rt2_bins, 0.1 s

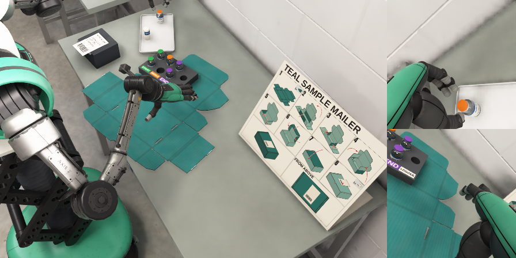R 437 -178 938, 0 0 -100, 98 18 0, 96, tips 15 -36 106, 21 130 107, 4 130 108, -12 131 104, -30 123 86. L 676 361 907, 0 1 -100, -100 -5 0, 35, tips 15 -22 124, 24 -72 126, 6 -71 125, -10 -40 66, -21 -39 60. Base. Camera 81 -966 1947, 30 53 -79, 87 -50 -1

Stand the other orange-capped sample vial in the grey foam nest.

0 128 128 128 128 128 128 0 128 128 128 128 128 128 128 128 128 128 128 128 128 128 128 128 128 121 128 128 128 162 128 128 128 128 128 128 128 128 128 128 128 128 128 128 128 128 128 128
